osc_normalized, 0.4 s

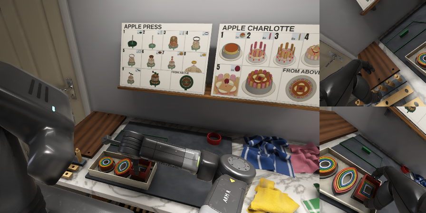R 433 19 934, 0 6 -100, 100 -1 0, 62, tips 15 8 124, 24 85 125, 6 85 125, -10 43 56, -22 42 51. L 431 382 1005, 1 -1 -100, -100 3 -1, 63, tips 15 -7 124, 24 -86 125, 6 -86 125, -10 -40 66, -21 -39 60. Base. Camera -76 -231 1505, 83 27 -48, 30 -95 -2

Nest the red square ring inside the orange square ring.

[-0.007, -0.003, -0.057, -0.020, -0.023, -0.001, 0.02, 0.000, 0.000, 0.000, 0.000, 0.000, 0.000, 0.000, 0.000, 0.000, 0.000, 0.000, 0.000, 0.000, 0.000, 0.000, 0.000, 0.000, 0.000, 0.000, 0.000, 0.000, -0.33, 0.000, 0.000, 0.000, 0.000, 0.000, 0.000, 0.000, 0.000, 0.000, 0.000, 0.000, 0.000, 0.000, 0.000, 0.000, 0.000, 0.000, 0.000]
